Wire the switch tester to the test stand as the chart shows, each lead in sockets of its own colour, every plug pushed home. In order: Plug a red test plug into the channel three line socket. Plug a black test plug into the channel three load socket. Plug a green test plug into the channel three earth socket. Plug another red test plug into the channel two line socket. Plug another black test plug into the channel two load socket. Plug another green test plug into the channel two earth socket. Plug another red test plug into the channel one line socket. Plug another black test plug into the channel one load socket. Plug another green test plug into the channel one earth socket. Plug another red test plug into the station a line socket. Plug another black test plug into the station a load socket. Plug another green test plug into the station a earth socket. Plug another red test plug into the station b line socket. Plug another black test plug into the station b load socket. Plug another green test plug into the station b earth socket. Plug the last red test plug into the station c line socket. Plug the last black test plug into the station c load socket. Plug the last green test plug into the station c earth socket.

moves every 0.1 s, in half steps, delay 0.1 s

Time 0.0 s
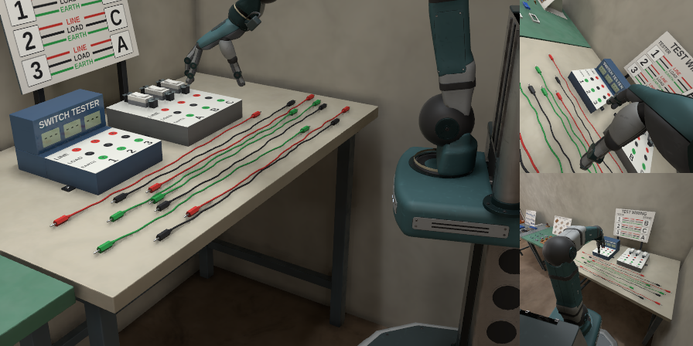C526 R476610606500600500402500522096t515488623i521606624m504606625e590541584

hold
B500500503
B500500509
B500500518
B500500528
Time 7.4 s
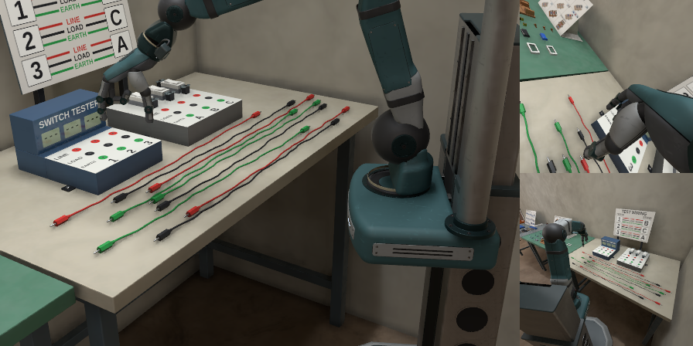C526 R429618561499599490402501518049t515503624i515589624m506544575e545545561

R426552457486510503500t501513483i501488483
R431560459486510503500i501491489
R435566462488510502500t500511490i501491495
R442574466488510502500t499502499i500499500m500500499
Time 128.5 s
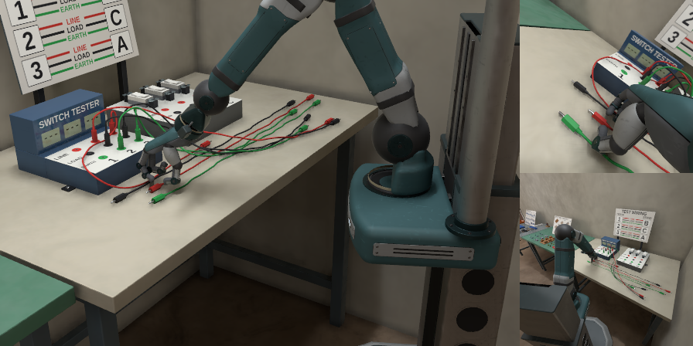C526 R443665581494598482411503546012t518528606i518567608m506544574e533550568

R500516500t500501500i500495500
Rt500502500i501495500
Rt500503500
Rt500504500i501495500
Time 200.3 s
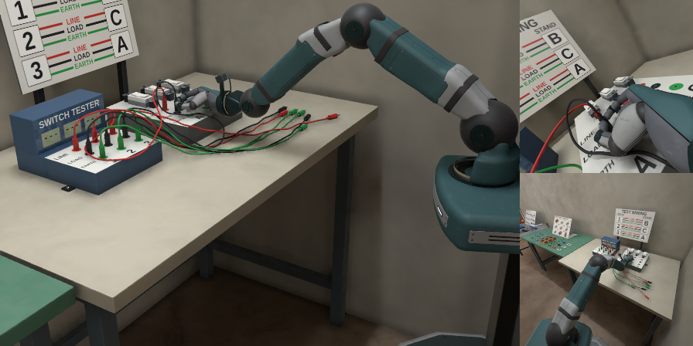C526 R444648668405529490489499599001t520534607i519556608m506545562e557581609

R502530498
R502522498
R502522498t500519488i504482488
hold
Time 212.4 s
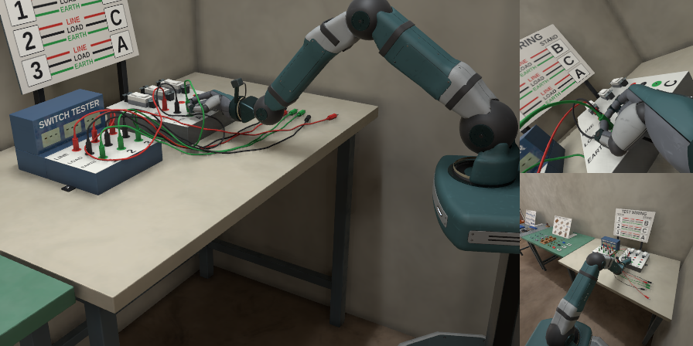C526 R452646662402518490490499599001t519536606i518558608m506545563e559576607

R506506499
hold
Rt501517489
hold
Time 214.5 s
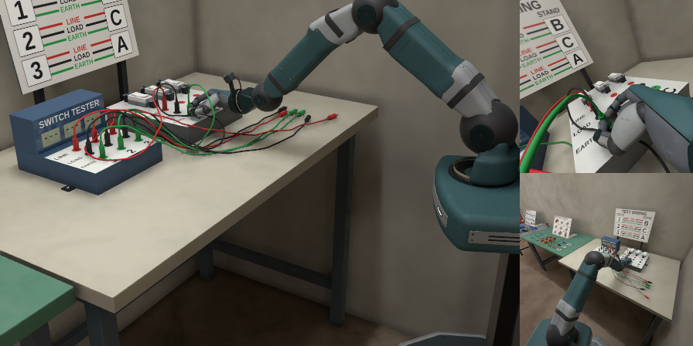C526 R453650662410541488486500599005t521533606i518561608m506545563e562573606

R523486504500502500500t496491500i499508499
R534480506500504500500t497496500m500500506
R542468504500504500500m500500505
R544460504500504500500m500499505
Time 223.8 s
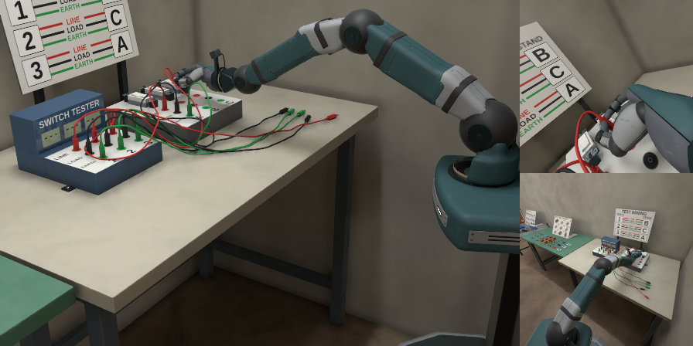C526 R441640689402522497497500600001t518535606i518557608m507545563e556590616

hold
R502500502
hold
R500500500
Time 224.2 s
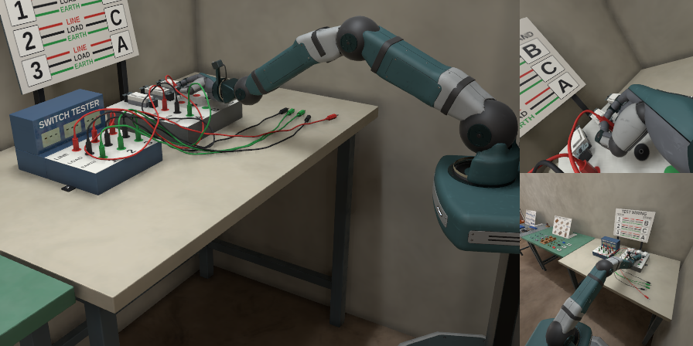C526 R442643689402521498498501600001t518535606i518557608m507545563e556591616

R496504501
R492508500
R494510499
R502510500
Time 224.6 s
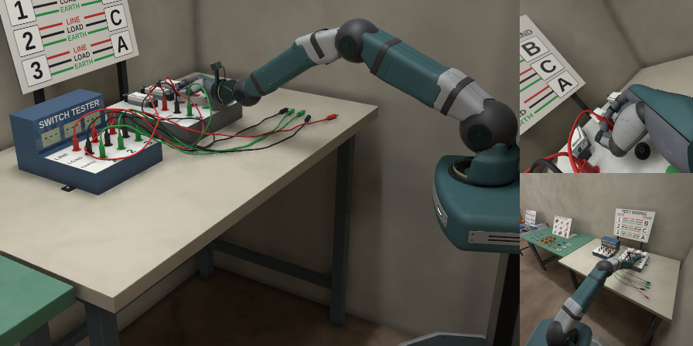C526 R440644689402521497497501600001t518535606i518557608m507545563e555592617

R504510501
R504508501
R508504498
R514502497
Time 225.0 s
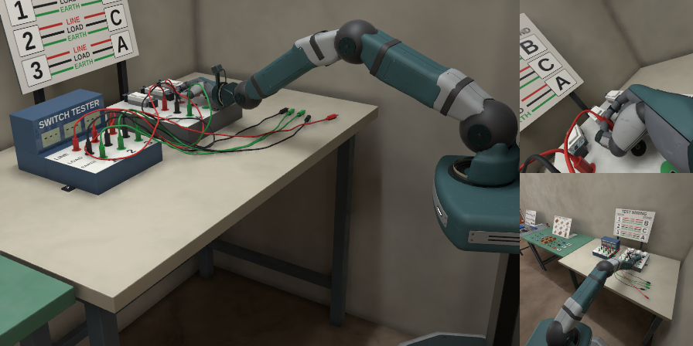C526 R442646689402521498498500600001t518535606i518557608m507545563e555592617

R518504497
R518508497
R512508500500502498500
hold
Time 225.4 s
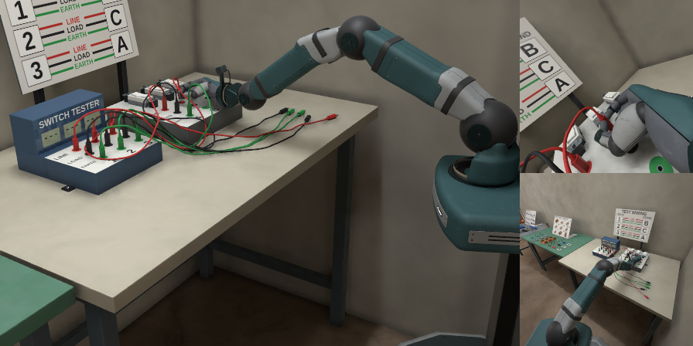C526 R444646689402521498498500600001t519535606i518557609m507545563e556590617

hold
R504506499
R504506499500500498500
R504512499500500490500t501519488i504482487
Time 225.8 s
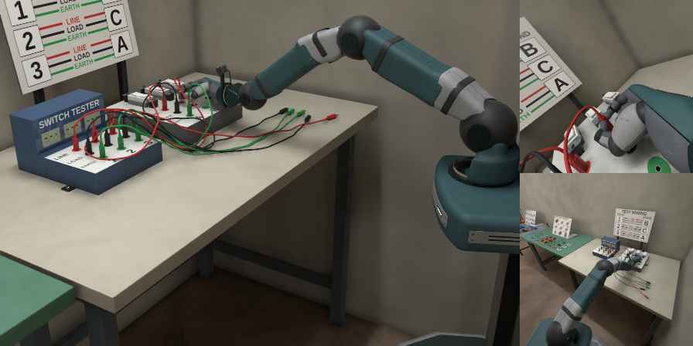C526 R444646689402521498498500600001t520535606i518557609m507545563e556590617

R506520499500498482500
R506524499500498480500
R504524499500498482500
R504528499499498486500
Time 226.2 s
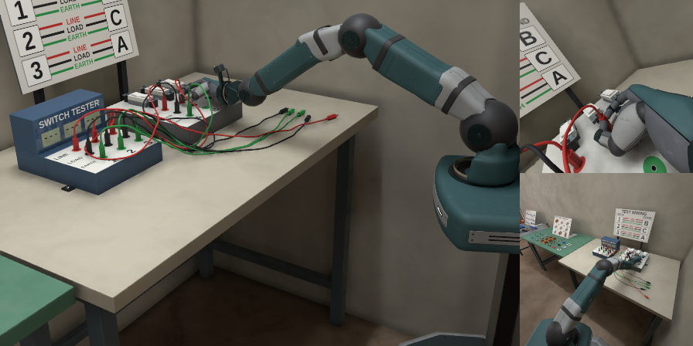C526 R445648689405532497497499600001t521535606i519557609m507545563e557589616

R504530499
R502526498
hold
hold
R502510500t499510495i501490494
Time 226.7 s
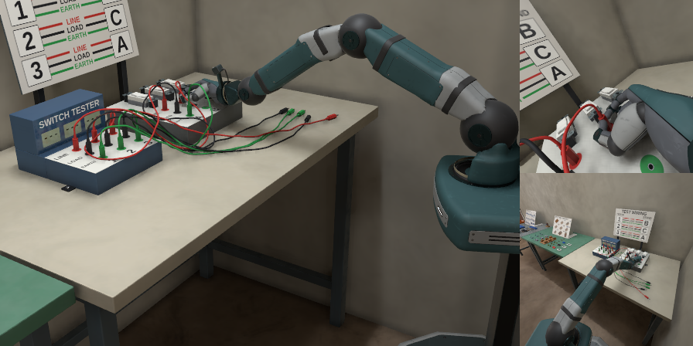C526 R445649689406534497496498600001t521535606i519557609m507545563e557589617

R502500502t499500500i500499500
R502500502t500498500i500502500
R502500502t501495501i500504500
R504496501t499490500i499512499m500499503
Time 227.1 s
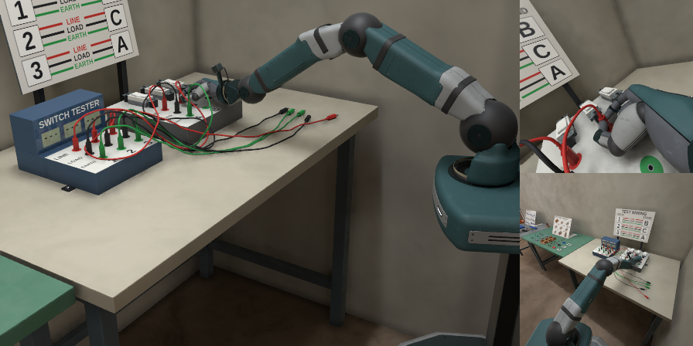C526 R445649689407536497496499600003t521533607i519558609m507545563e557588616

R510494500t497487500i498513499m500500506
R522488500500502500500t497492500i499509499m500500506
R537482501t497498499m500500506
R556466505504502491500m500499505
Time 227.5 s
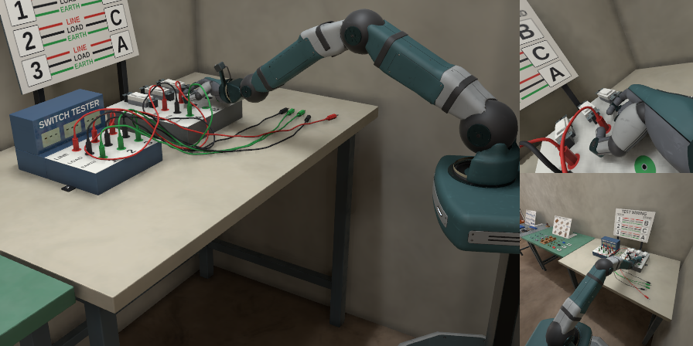C526 R449647689407536498497499600021t518522607i517571608m507544569e560584616

R571458507510500480500m500499504
R573464506513498471500m500500503
R567476507514496469500
R558486507514494467500
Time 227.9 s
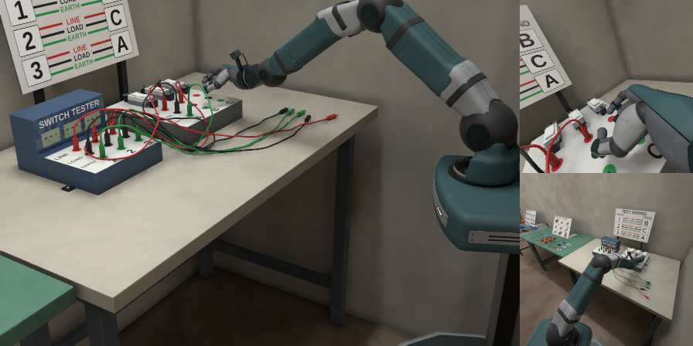C526 R464640690413550501497492600019t517523606i517571608m507544574e569570613

R556492507511492465500
R556496507512492467500
R555498510512492467500
R553500508510490467500
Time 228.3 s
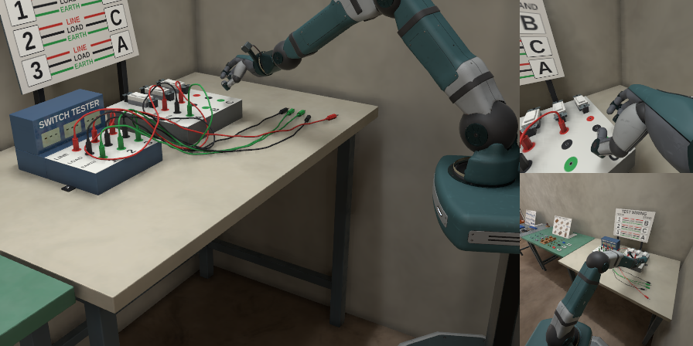C526 R477640692428570503488484598019t517523606i517571608m507544574e576564611

R553502508510488466500
R553504510510488466500
R551508508508486468500
R551508508508486468500
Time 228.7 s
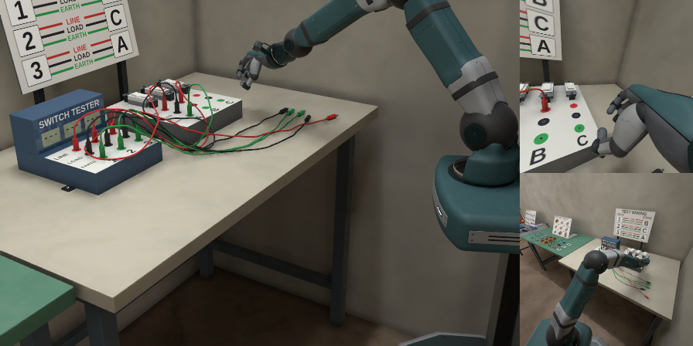C526 R490641694448585503475482595019t517523606i517571608m507544574e581560610

R551512508506486468500
R551514510506484468500
R549516511506484468500
R549520509504482469500
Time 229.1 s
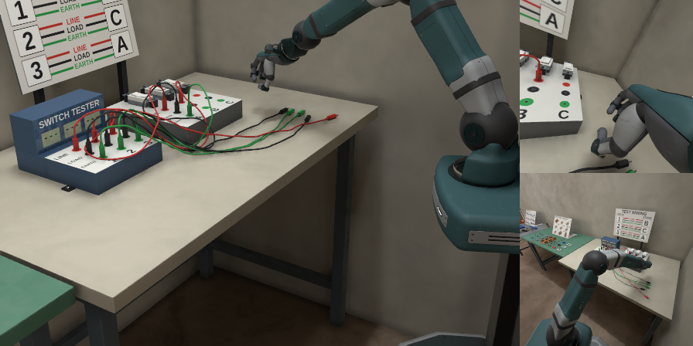C526 R501644695469595503460485590019t517523606i517571608m507544574e584559610

R551524510502482469500
R551530510502480471500
R547538509503480473500
R540554508501482475500
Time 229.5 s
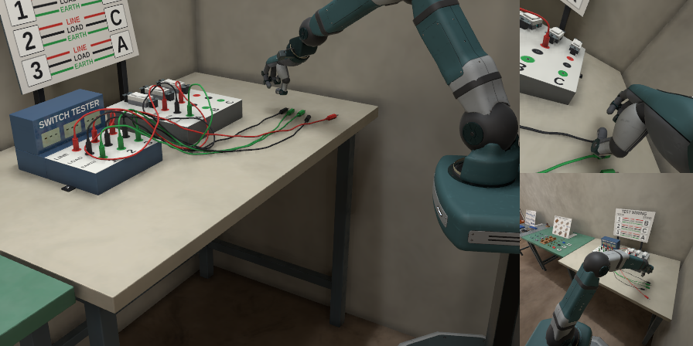C526 R513650697491600502445493583019t517523606i517571608m507544574e585560613

R532560508500486482500
R519540504500492490500
R508512500499498496500
hold
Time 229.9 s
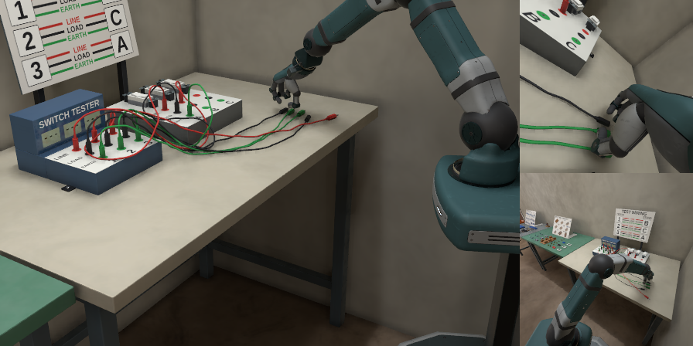C526 R519660698502600502437500578019t517523606i517571608m507544574e584562616

hold
R478514500500496500500t500504500i500495500
R459526498502490498500
R469530498i500495500
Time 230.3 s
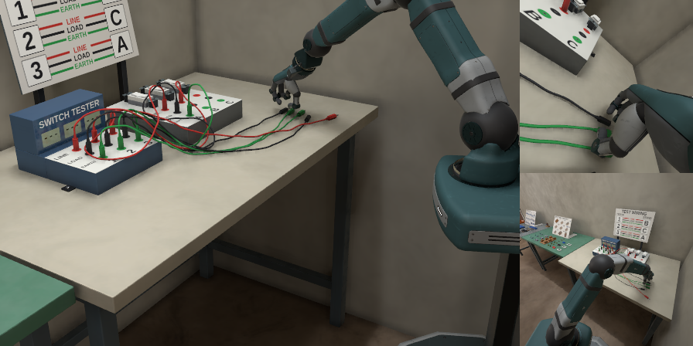C526 R516662698503600502436500576016t517525606i517569608m507544574e582565618

R490522500t500503500
R508512509t500498500
R514504518502500500500t500501499i500496498m500500499
R517500525504500497500t501501500i500499500m499500500
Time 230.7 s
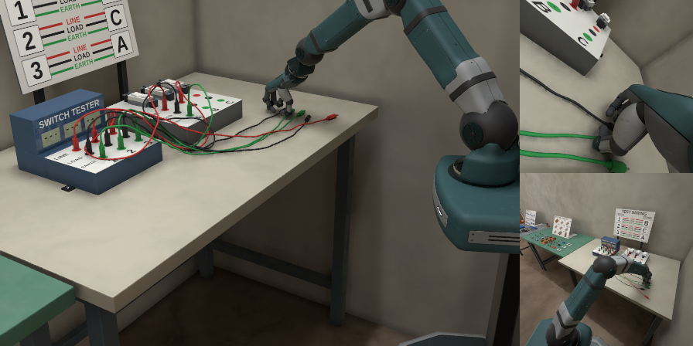C526 R515666700504600503434500575013t517527606i517565608m507544574e581567619

R520500529504500497500t500502500i500497499m500500499
R522500530504500497500i500502501m500500501
R520500527504500497500
R511494514502500498500
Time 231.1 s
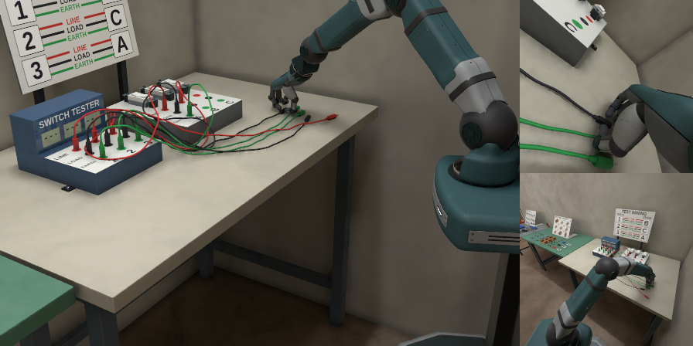C526 R519666706506600505434500575010t517529606i518564607m506544574e582569622

R504486499
R504478477498502502500
R507476462
R507484472498502502500
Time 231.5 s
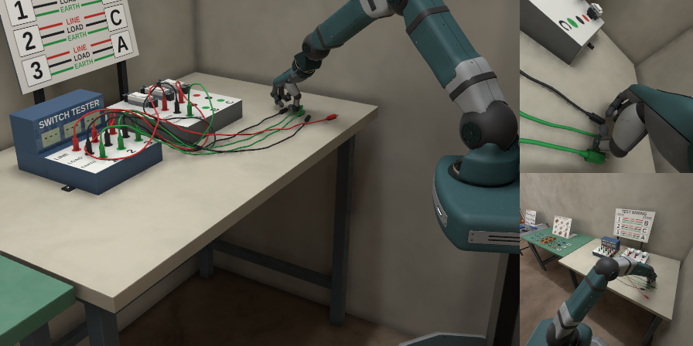C526 R520663703505600505435500576011t517529606i518565608m506544574e584565619

hold
hold
hold
hold
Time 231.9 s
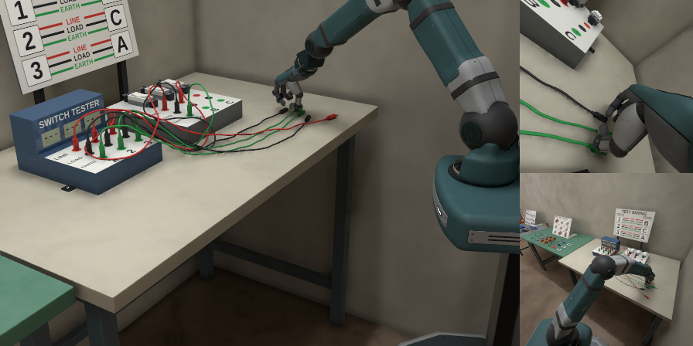C526 R521661701505600504435500576011t517529606i518565608m506544574e584564618

hold
hold
R500500498
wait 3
R485510505502496498500
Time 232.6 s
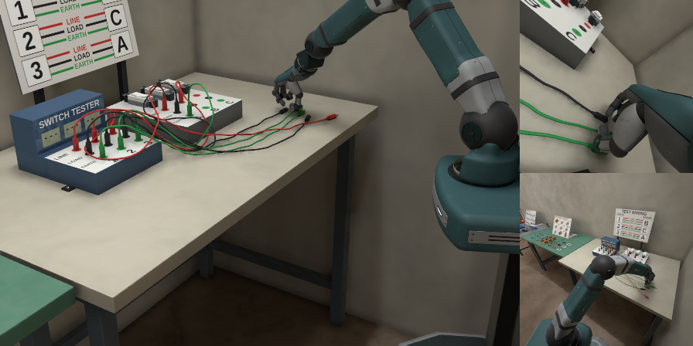C526 R521661701505600504435500576011t517529606i518565608m506544574e584564618

R473520509504492497500
R481524508
R494518503502498500500
hold
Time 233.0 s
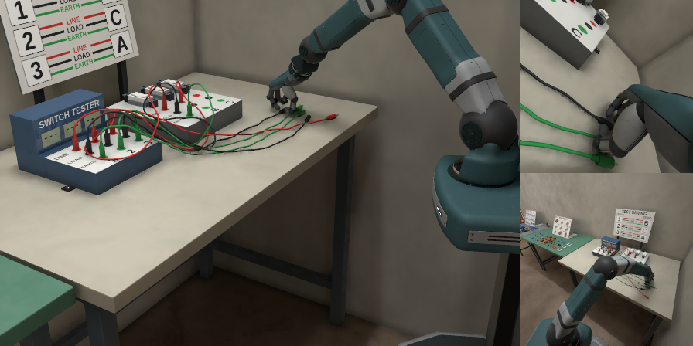C526 R517666702506600506432499573011t517529606i518565608m506544574e581567620

hold
hold
R500508500t500504501i500495500
R500514500
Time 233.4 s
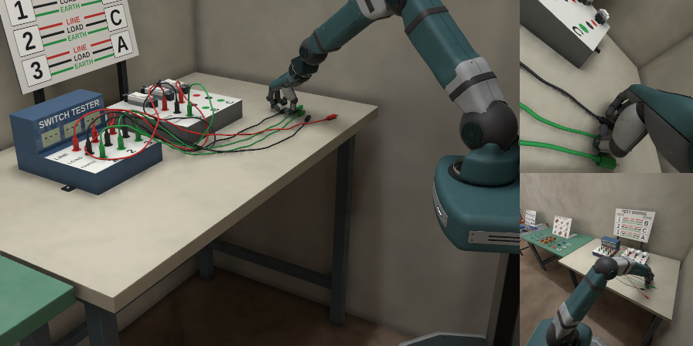C526 R517667702506600506432499573010t517529606i518565608m506544574e581568620

Ri500495500
Rt501503500i501495501
hold
Ri501495500
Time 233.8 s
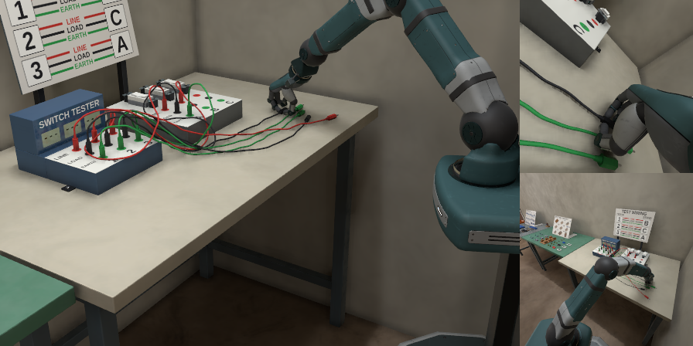C526 R517667703505600507432499573004t517532607i519559608m506544574e581568620

Rt501503498i501496498m500500499
R502508498t501509495i501491495m500500497
Rt502514493i502488493
Rm500500497
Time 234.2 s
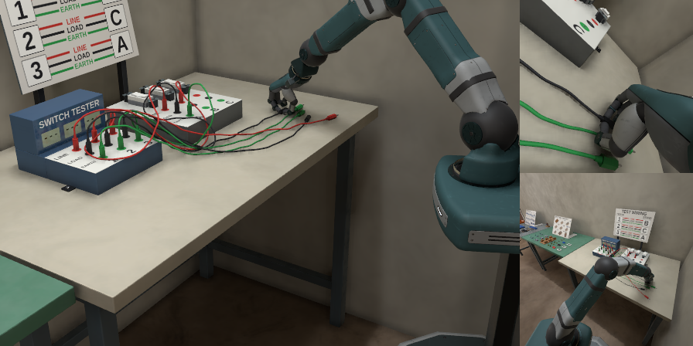C526 R517667702505600507432499573002t518534606i519557607m507544572e581568620

Rm500500497
R499502496t502514493i503486493m500500497
R489478478500498500500t502516491i503484491m500500497
R477450456500496502500t502517491m500500497
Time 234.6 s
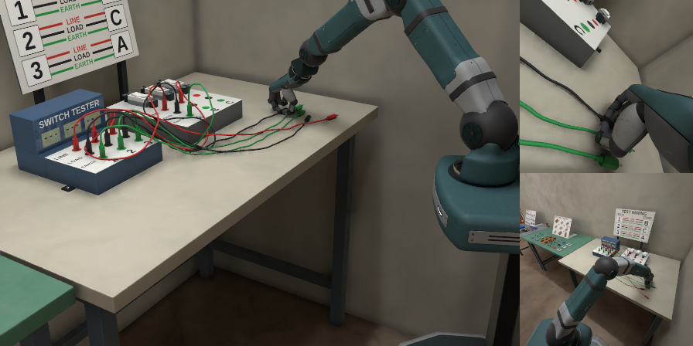C526 R516665700505600506431499573000t518535605i518557608m507544569e581566619

R464430444500496508500t502517491i504483489m500500497
R454426440498500511500m500500497
R444430444497502515500
R437434447498506521500m500500497
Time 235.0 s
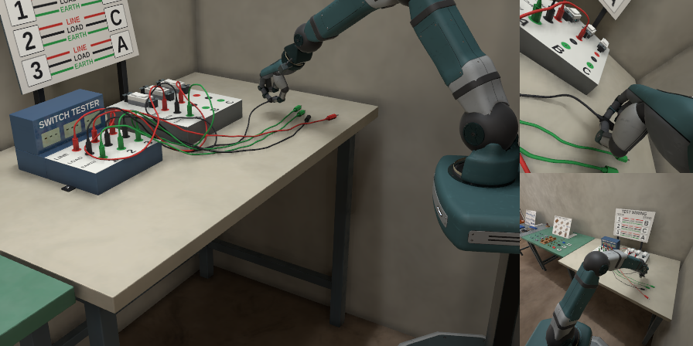C526 R506650688497600506431494572000t518535606i518556608m507544565e583559609

R429436451497510525500
R424440456493512528500
R423450462492514530500
R426458468490514533500
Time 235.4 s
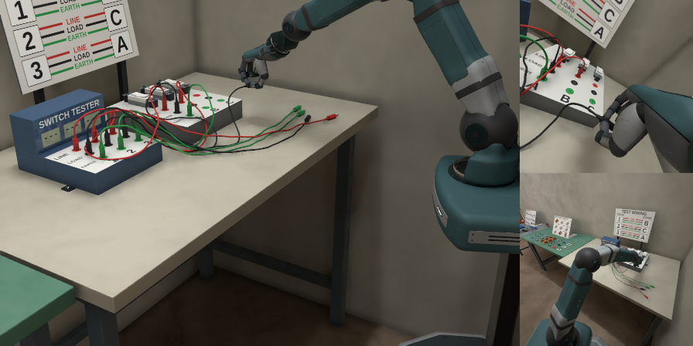C526 R490637679476597503440483579000t518535606i518556608m507544563e582556603

R429464473490514533500
R433470479490514533500
R440478483488514533500
R444482486486514533500
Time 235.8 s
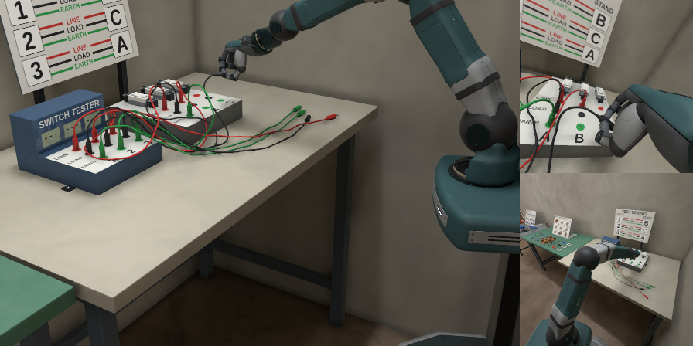C526 R474630674454589499454477586000t518535606i518556608m507544563e579557602

R447486492486514533500
R450490496486514533500
R455496499486512533500
R460498502486512531500
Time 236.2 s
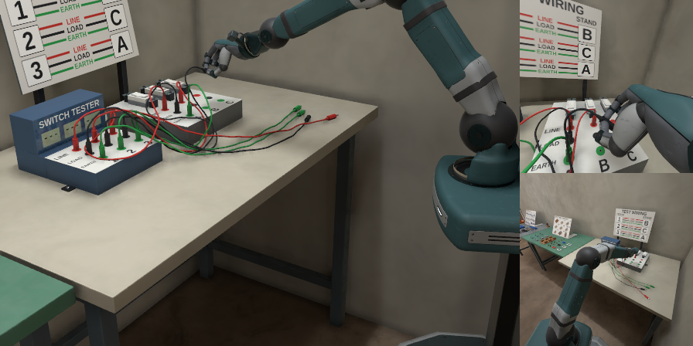C526 R463627673433574496469477593000t518535606i518556608m507544563e574561603

R464502505484512532500
R465506507484512534500
R469512510484510532500
R474516513484510532500
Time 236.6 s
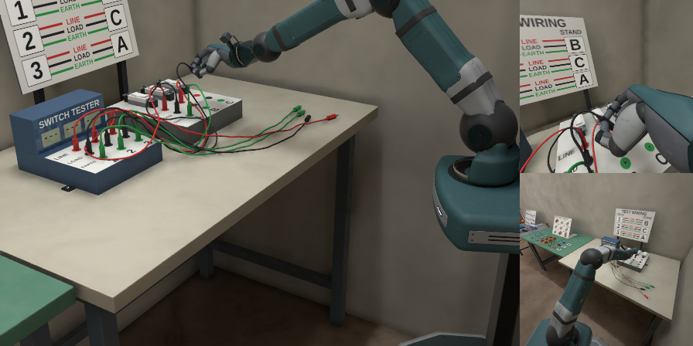C526 R454627675417555495483484597000t518535606i518556608m507544563e569566605

R479520516484510532500
R481526520484510532500
R489538525482510532500
R497548527484510532500
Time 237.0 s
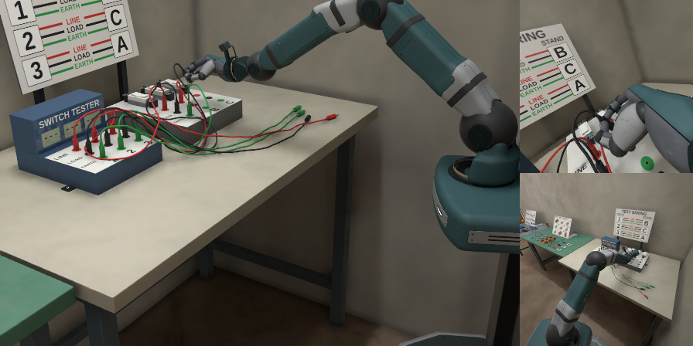C526 R450633679406533495493494600000t518535606i518556608m507544563e563574609

R503556524489508525500
R506556519491506516500
R504536511496504509500
R503514504
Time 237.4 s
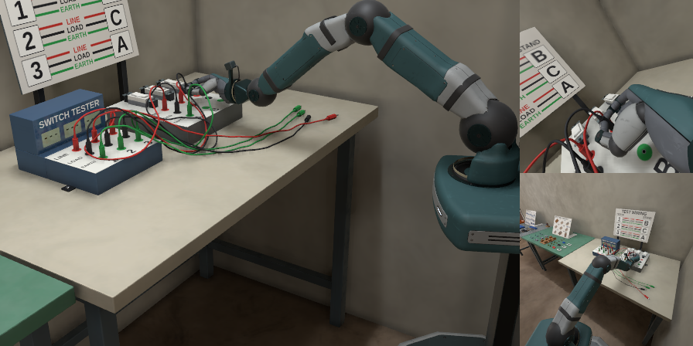C526 R450643683402520498498500600000t518535606i518556608m507544563e559582614

hold
hold
R500502500
R498504500
R500508500
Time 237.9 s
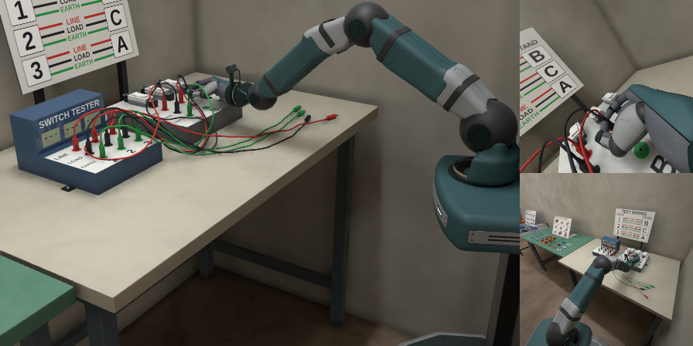C526 R450643683402520498498500600000t518535606i518556608m507544563e559583614

R502510500
R502510500
R502508500
R508506500
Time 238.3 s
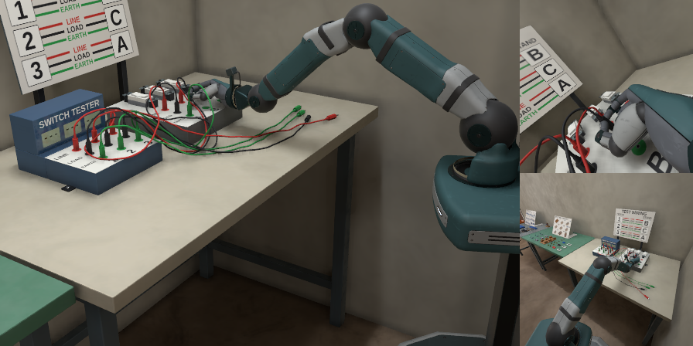C526 R450645683402520498498500600000t518535606i518556608m507544563e559583614

R512506500
R514508499
R515508501
hold
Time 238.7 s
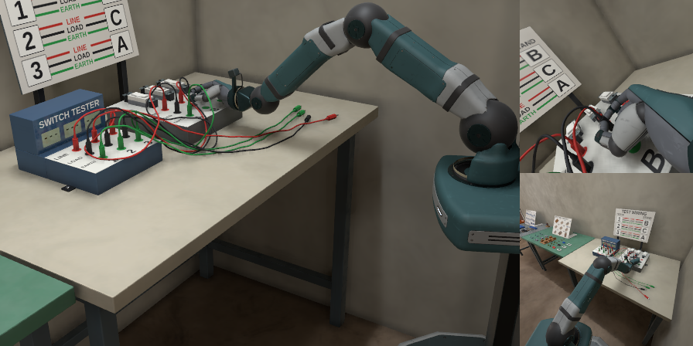C526 R453646683402519499498499600000t519535606i518556609m507544563e559583614

hold
hold
R504512499498500490500t501519488i504482487m500501500
R506518499498498482500
